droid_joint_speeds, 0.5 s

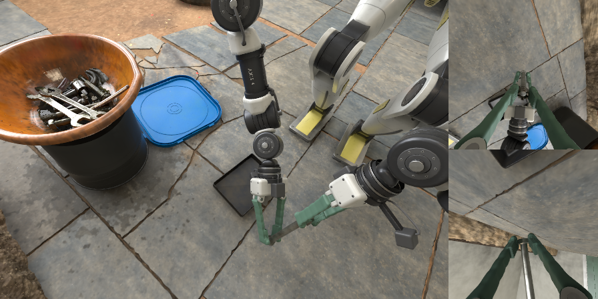R joints 75 11 -113 54 34 -11 38, 574 15 115, 62 57 -54, -78 54 -33, 23. L joints 60 14 -44 100 -59 -72 -22, 535 47 262, 26 -19 -94, 74 -58 33, 23. Torso joints 21. Camera 793 -37 747, -47 -29 -83, -62 78 8

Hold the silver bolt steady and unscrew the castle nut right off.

[0.00, 0.00, 0.00, 0.00, 0.00, 0.00, 0.00, 1.00, -0.39, -0.22, 0.36, 0.09, 0.78, -0.19, 0.91, 0.99, 0.000]
